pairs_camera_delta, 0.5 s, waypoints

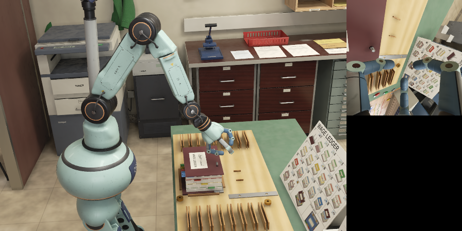R 228 143 1677, 66 67 35, 74 -50 -45, 43, tips 0 -31 134, 25 14 132, -25 14 133. Base. Camera 1058, -5 -90 -44

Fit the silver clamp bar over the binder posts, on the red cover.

position x=+37 y=+17 z=-21 rotation rx=-9.4 ry=-9.1 rz=+16.5 grip=-3 thumb thumb_x=+0 thumb_y=+2 thumb_z=-2 index index_x=-1 index_y=+0 index_z=+0 middle middle_x=+1 middle_y=-1 middle_z=+0 | base forward=+0 left=+0 turn_left=+0.0
